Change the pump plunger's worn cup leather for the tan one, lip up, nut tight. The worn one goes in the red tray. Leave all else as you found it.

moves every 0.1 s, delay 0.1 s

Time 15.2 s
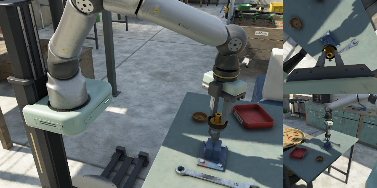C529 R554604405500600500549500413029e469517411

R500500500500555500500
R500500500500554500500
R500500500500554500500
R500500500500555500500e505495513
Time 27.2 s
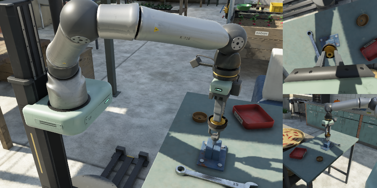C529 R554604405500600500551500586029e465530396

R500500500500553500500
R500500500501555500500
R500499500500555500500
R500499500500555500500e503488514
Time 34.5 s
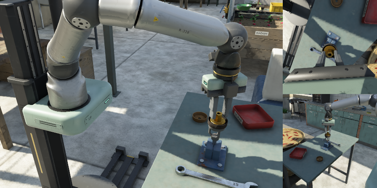C529 R554603405500600500599500514029e467523403

R500502500500554500500
R500501500499554500500
R500500500500553500500e504491514
R500499500500553500500
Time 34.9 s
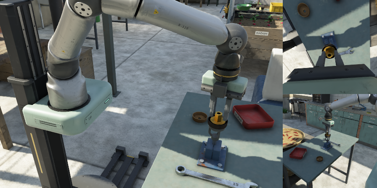C529 R554604405500600500578500438029e468518410

R500500500500553500500
R500500501500553500500e504493513
R500500500500554500500
R500500499500554500500
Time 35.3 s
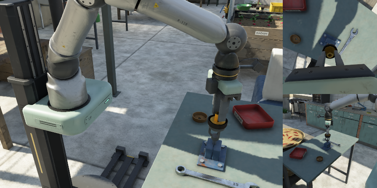C529 R554604405500600500509500400029e470514416

R500499500500553500500
R500500500500553500500
R500500500500553500500e505496511
R500500501500553500500
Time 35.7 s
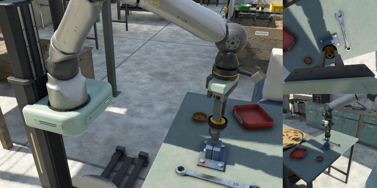C529 R554604405500600500433500425029e472511423

R500500500500553500500
R500500500500553500500
R500500500500552500500
R500500500500541500500
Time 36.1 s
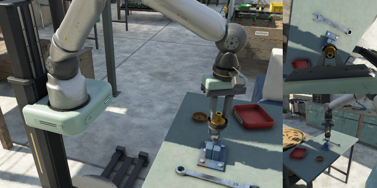C529 R554604405500600500400500497029e475510428

R500500500500525500500
R500500500500512500500
R500500500500504500500
hold
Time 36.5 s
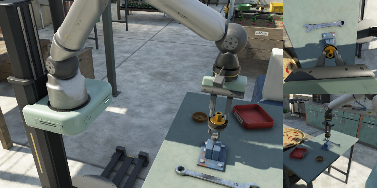C529 R554603405500600500408500539029e476509432

R500500499500500500471
R500500500
hold
hold
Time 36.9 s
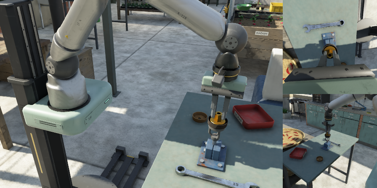C529 R554603405500600500408500540019e476509432

hold
hold
R501500500500478500500e497502492
R501500500500456500500
R501500501500448500500
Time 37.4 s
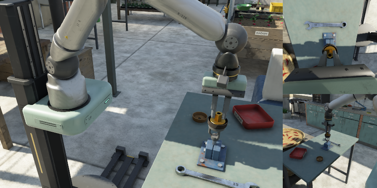C529 R554603405500600500402500519019e475509430

R501500501500448500500
R501500501500448500500
R501500501501448500500e494505484
R501500500501448500500
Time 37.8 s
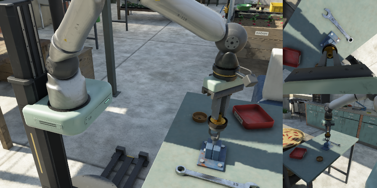C529 R554603405500600499418499443019e473510426

R501500500500448500500
R501500500500448500500
R501500500500449500500e494507484
R500500500500449500500
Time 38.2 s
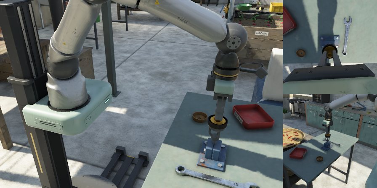C529 R554603405500600500482500402019e471512420

R500500500501448500500
R501499501501448500500
R500498500500449500500
R500498500500449499500e494509485
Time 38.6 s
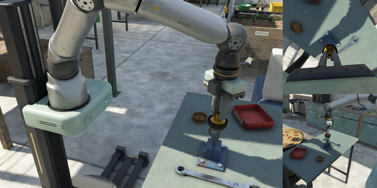C529 R554603405499600500557501418019e469516413

R500498500500452499500
R500499500500470500500
hold
R501500500
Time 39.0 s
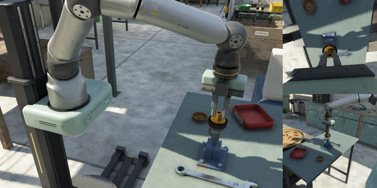C529 R554603405500600500592500460019e467519408

R500499500500500500500
hold
R500498500
R500492500
R499486500500501500500
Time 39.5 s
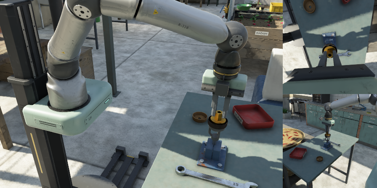C529 R554602405500600500592500460019e467519408

R493484501500505500500
R484485503500509500500
R472491506500513500500
R464499508500517500500e471478511
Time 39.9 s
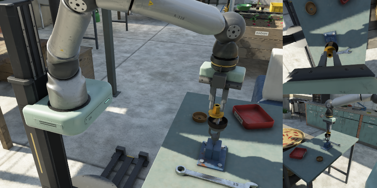C529 R551596405500600500589500454019e463515410

R463511507500518500500
R467522506500518500500
R475531505501519501500
R483536504501519501500
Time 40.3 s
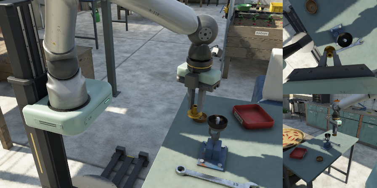C529 R536601408501600500574499432019e453506415

R489540502500518500500
R492541502500518500500
R495541501500518500500
R497541500500517500500e517513492
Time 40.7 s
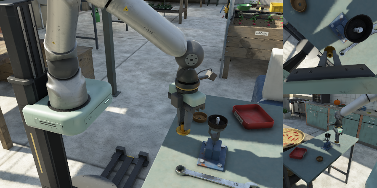C529 R530618410500600500551500414019e456508415

R498535501500515500500e516513492
R499527500500512500500e514510495
R500519500e510507497
R500513500499502500500e507506497
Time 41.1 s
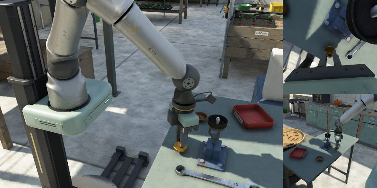C529 R529633410500600501530501405019e463513412

R500507500e503503498
R500503500500500500517e501501500
hold
hold
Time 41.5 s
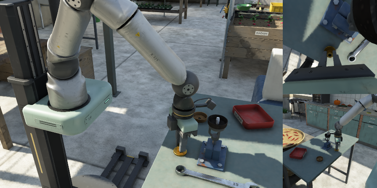C529 R529637410500600500529500404023e465515411

hold
hold
hold
R500490500
R501480500500501499540
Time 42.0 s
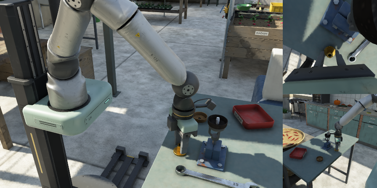C529 R529637410500600500529500404036e465515411

R504473500501506496500
R509471499502511494500
R515469497502514492500
R520470497501515491500
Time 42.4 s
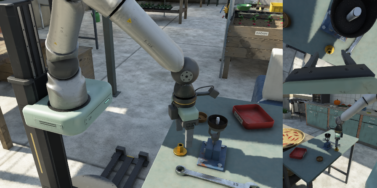C529 R532625409507600501517500402076e459509415

R524471496500516491500
R526472495500516491500
R527473494500515491500
R527474493499515491500
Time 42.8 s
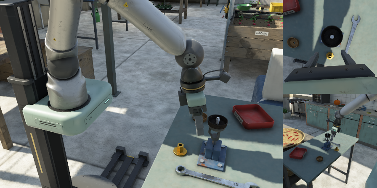C529 R542612407520598499493500400076e456505420

R527478494499514492500
R524483495498512493500
R517495496498508495500e506500503
R510506498499505496500
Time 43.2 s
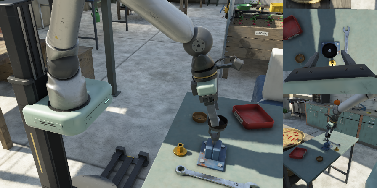C529 R553603405530595491474500403076e458503425

R504513498500503498500
R501513500
R500508500
hold
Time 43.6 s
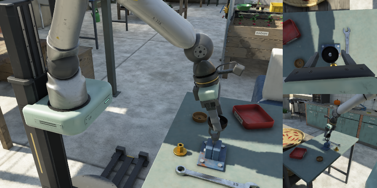C529 R555608405532594490471500404076e461504424

hold
R500500500500500500475
hold
hold
hold
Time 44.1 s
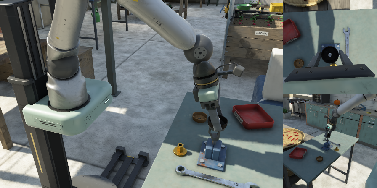C529 R555609405532594490471500404056e461504424

hold
hold
R499492500
R500484500
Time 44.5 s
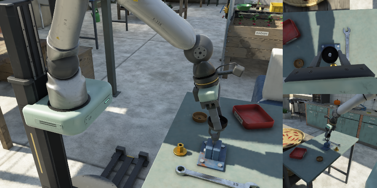C529 R555608405532594490471500404054e461504424

R500480500
R502481502
R509484510500498500500
R519491519500497500500
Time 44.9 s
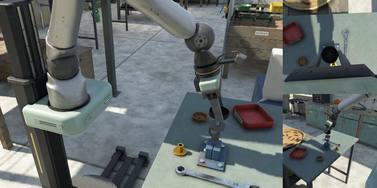C529 R556600405532594490471500404054e458502426

R529501529500496500500
R535510535500495499500
R537516537499495499500
R536518538500495499500
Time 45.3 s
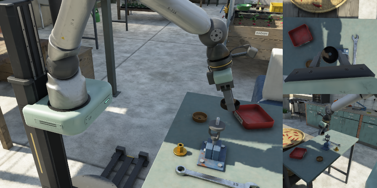C529 R569601418533594492477500403054e466505428

R536520538500495499500e533520504
R536521536500495499500
R536521536500495499500
R535521536500495499500
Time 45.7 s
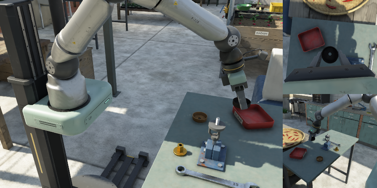C529 R585610435534594495485500401054e482514431

R534523536500495499500
R534524535500495499500
R530524531499496499500
R525522526500497499500
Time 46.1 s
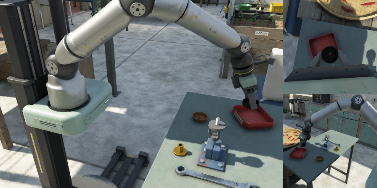C529 R600621451535593497492500400054e497525437

R516518517500497499500
R508514507
R502508502
hold
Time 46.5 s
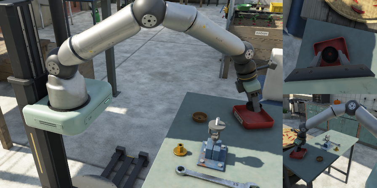C529 R606628457536593498496500400054e504534441

hold
R500499500
R500501500
R500507499
R500514498
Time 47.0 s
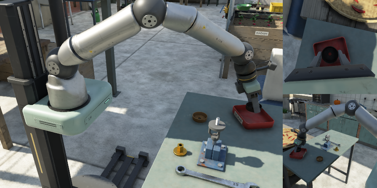C529 R605629457536593498496500400054e504534441

R500518497e505510495
R500519497
R500515498
R500510501
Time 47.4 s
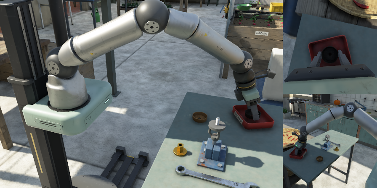C529 R605637456536593498495500400054e506538440

R500505500
R500503499500500500513
hold
hold
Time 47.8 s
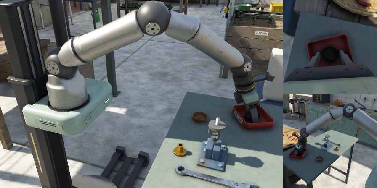C529 R605639456536593498496500400067e507539440

hold
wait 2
R500490500
R498481500
R490479501
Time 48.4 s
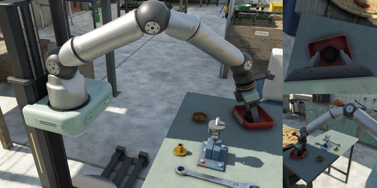C529 R605636456536593498495500400067e507539440

R480483502500500501509
R465486503
R453490503500500501500
R446494502500500502500
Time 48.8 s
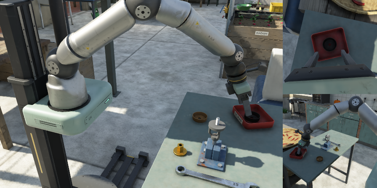C529 R594629457536593498495500400076e500528440

R446497503
R445499503501500502500e470471503
R446500503e472475504
R452504503500500502500e477480506
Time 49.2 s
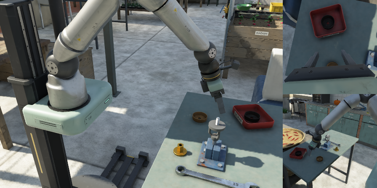C529 R570627458534594499495500400076e486513442

R460507503
R475510502
R488511501
R496508500
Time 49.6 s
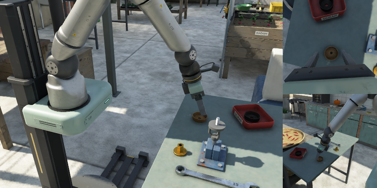C529 R555631458533594498495500400076e479506445

hold
hold
hold
R500509498
R499517496
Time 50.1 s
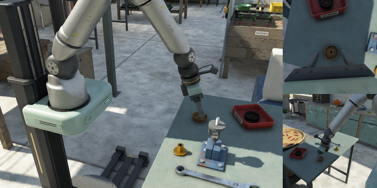C529 R555632459533595498495500400076e480506446

R499519497
R499515499
R500509500
hold
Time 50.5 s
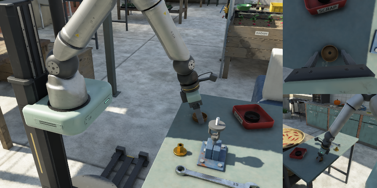C529 R554639457532595498495500400076e484510448

R500500500
R500500500500501500475
hold
hold
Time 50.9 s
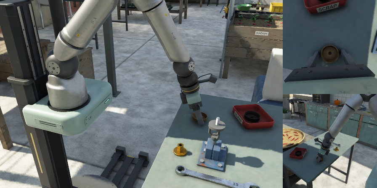C529 R554640457533595498495500400072e485510449

hold
hold
hold
R500489498
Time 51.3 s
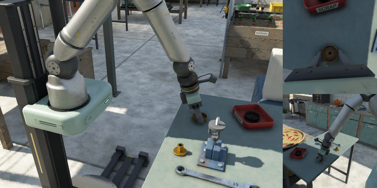C529 R554640457533595498495500400054e485510449

R500477494500501500500
R500467483500503500500
R500462472500505501500
R500461464501506500500
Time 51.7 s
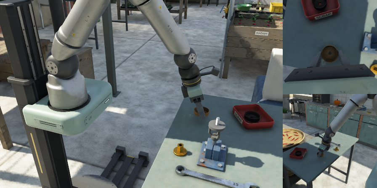C529 R554629452532595497491499400054e478506444

R500463460501505500500
R500465457500505500500
R500467456500506500500
R500468456500506500500e480497485
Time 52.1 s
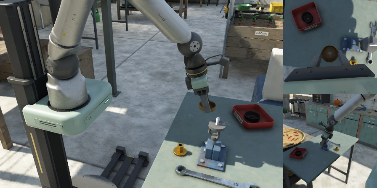C529 R554613434532595495483500401054e466501435

R500470455500505500500
R500473454500505500500
R500477456500505500500
R500488464500504500500
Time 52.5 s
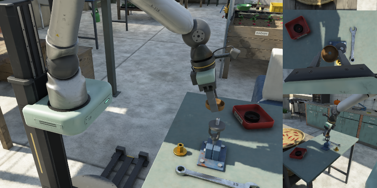C529 R554600414531595492475500403054e458500430

R500499475500503500500
R501508487499502500500
R500511495
R500508500
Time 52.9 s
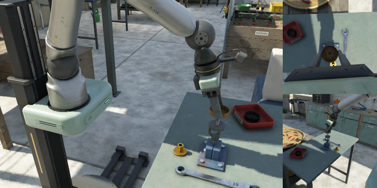C529 R554600405531595491471500404054e457502426

hold
hold
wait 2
R500501500
R500502500
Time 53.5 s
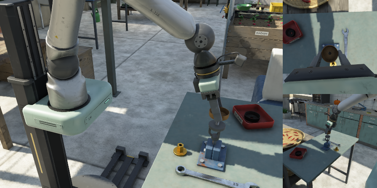C529 R554601405531595490471500404054e458502426

R500504500
R500505500
R500505500
R500505500
